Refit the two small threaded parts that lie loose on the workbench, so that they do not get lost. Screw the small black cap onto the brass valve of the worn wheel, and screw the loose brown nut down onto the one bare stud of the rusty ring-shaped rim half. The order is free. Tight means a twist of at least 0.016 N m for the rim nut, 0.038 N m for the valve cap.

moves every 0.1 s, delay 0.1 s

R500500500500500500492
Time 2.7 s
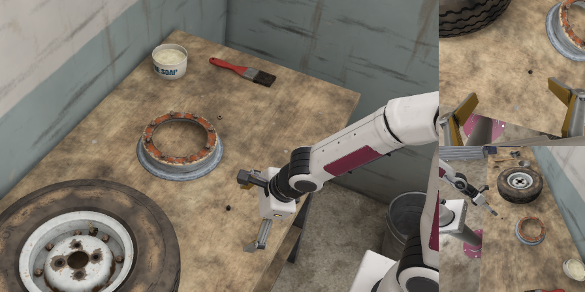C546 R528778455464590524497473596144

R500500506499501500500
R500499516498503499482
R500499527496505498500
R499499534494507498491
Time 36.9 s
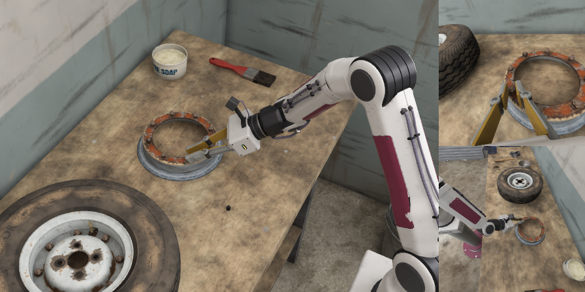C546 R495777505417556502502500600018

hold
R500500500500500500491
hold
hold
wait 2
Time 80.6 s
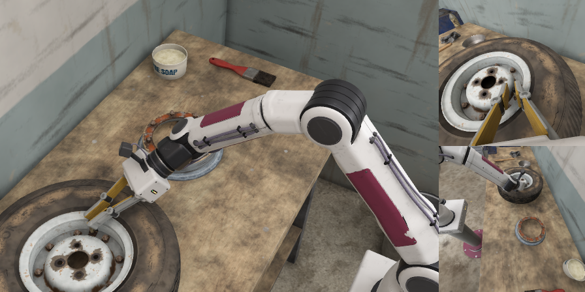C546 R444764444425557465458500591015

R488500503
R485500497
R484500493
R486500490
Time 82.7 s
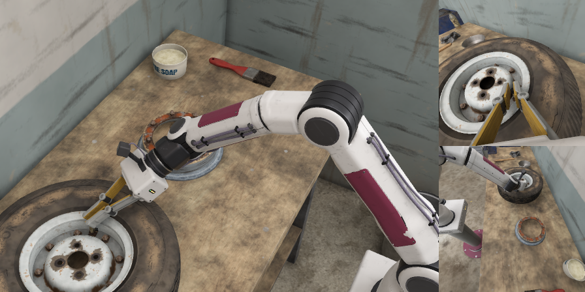C546 R442764444425557465458500591009

R500500499501512500500
R500500499500516500500
R499500499500517500500
R499500499499518500500
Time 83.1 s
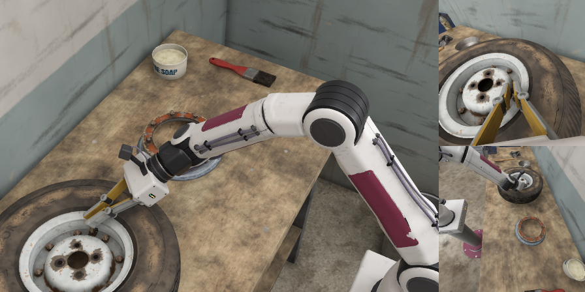C546 R443764443421557476470499595009

R499500499500517500500
R499500499499513500500
hold
hold
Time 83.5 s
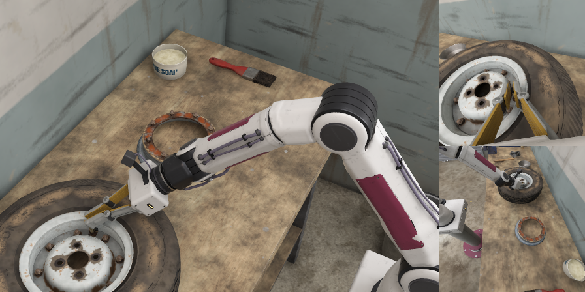C546 R443764443418557489487500599009

R498500500500501500500
hold
hold
hold
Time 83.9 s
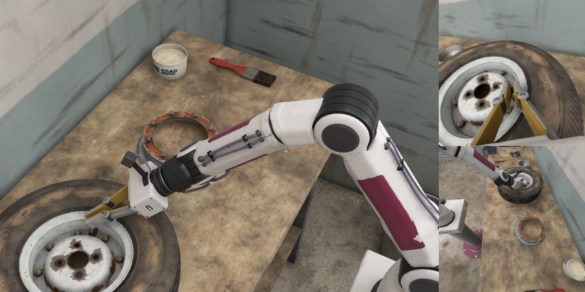C546 R443764443419557490488500599009

R500500500
hold
hold
hold
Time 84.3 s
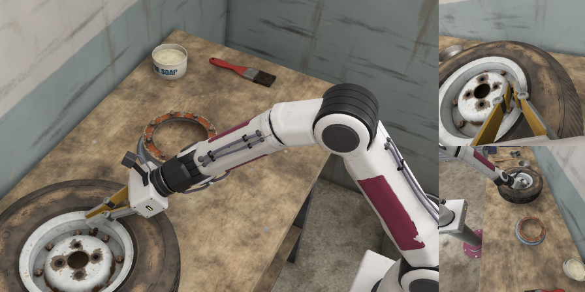C546 R443764443418557490488500599009

R500500500500500500510
R500500500500500500506
hold
hold
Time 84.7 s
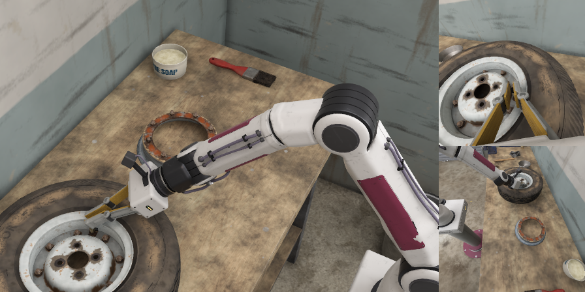C546 R443764443418557490488500599009

hold
hold
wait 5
R499500501500492500500
R498500501500485500500
